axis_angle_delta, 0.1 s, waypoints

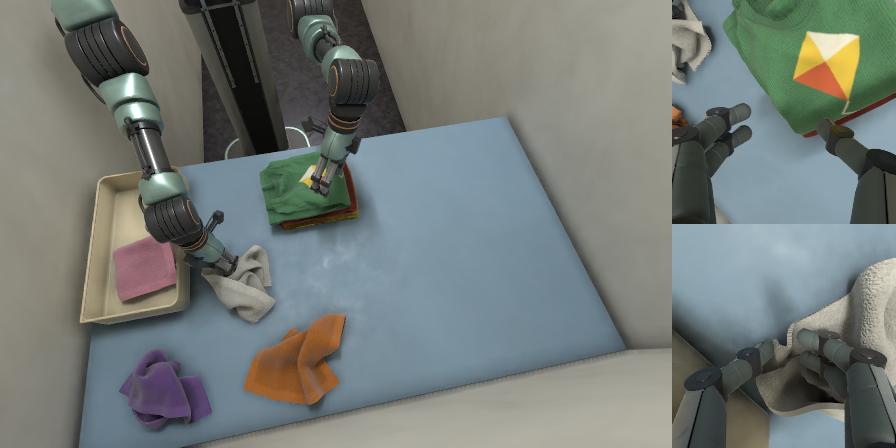R 602 -162 19, 4 0 -100, 59 80 2, 22, tips 0 -18 145, 12 20 146, -12 22 146. L 529 142 143, 17 -24 -96, -68 67 -29, 60, tips 0 39 146, 12 -38 147, -12 -38 147. Base. Camera 896 45 760, -38 12 -92, 29 96 0

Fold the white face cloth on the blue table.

right position: -0.1 0.1 -0.2; rotation: -0.83 0.13 0.53 0.7; gripper: 1.2; thumb: 0.0 0.6 0.0; index: 0.0 -0.5 0.0; middle: 0.0 -0.4 0.1
left position: 0.0 -0.1 0.0; rotation: 0.12 -0.78 0.62 0.4; gripper: 6.0; thumb: 0.0 0.0 0.0; index: 0.0 0.0 0.0; middle: 0.0 0.0 0.0
base: 0.0 0.0 0.0
